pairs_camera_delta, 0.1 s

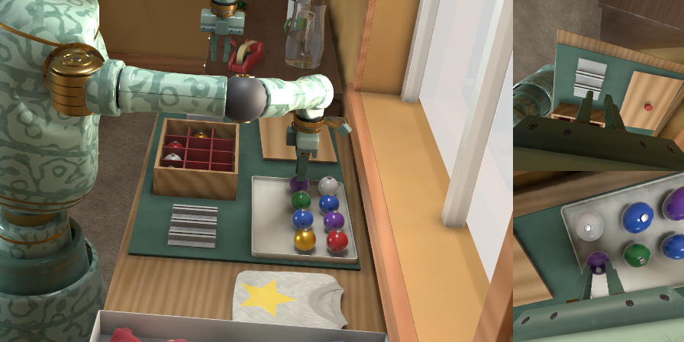R 105 3 1857, -10 85 51, 1 52 -86, 24. L -97 -304 2084, -9 86 51, 100 8 5, 20. Base. Camera 1768, 9 -86 -51

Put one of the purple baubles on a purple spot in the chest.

R: position x=+0 y=+0 z=+0 grip=-16 | L: position x=+0 y=+0 z=+0 | base forward=+0 left=+0 turn_left=+0.0
